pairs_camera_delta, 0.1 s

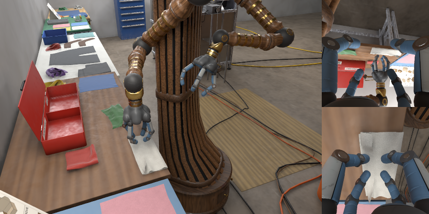R -104 142 1133, 3 86 51, 90 19 -38, 44, tips 0 -32 178, 32 0 178, 0 32 178, -32 0 178. L 170 -100 1240, -46 87 16, 88 47 -6, 100, tips 0 60 179, 60 0 179, 0 -60 179, -60 0 179. Base. Camera 1599, -3 -86 -51

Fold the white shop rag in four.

R: position x=-1 y=+4 z=+12 grip=-8 thumb thumb_x=+0 thumb_y=+5 thumb_z=-1 index index_x=-7 index_y=+0 index_z=-2 middle middle_x=+0 middle_y=-7 middle_z=-2 ring ring_x=+7 ring_y=+0 ring_z=-2 | L: position x=+0 y=+0 z=+0 grip=+1 thumb thumb_x=+0 thumb_y=+1 thumb_z=+0 index index_x=+0 index_y=+0 index_z=+0 middle middle_x=+0 middle_y=+0 middle_z=+0 ring ring_x=+0 ring_y=+0 ring_z=+0 | base forward=+0 left=+0 turn_left=+0.0
